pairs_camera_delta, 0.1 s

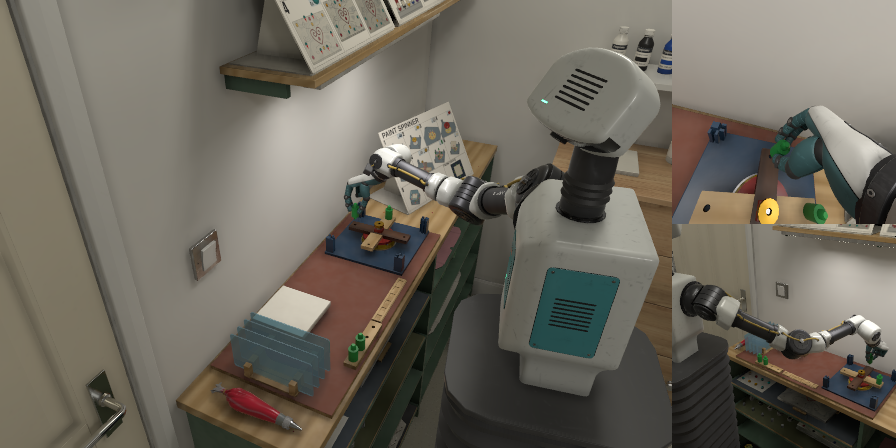R 61 -48 1657, -13 91 40, -75 -35 56, 17, tips 15 30 124, 24 61 126, 6 62 125, -10 43 56, -22 42 51. Base. Camera 970, -1 -84 -54

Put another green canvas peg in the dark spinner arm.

position x=+0 y=+4 z=+2 grip=-15 thumb thumb_x=+1 thumb_y=+14 thumb_z=-4 index index_x=-1 index_y=-8 index_z=-3 middle middle_x=+0 middle_y=-6 middle_z=-2 ring ring_x=+0 ring_y=+0 ring_z=+0 little little_x=+0 little_y=+0 little_z=+0 | base forward=+0 left=+0 turn_left=+0.0
